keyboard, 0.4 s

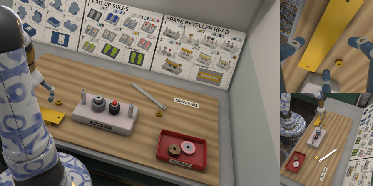R -321 636 597, 1 100 -1, 26 0 97, 89, tips 0 -53 147, 46 27 147, -46 26 147. Base. Camera 721, 9 67 73, 99 -13 0

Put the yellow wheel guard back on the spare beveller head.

> f11 j1
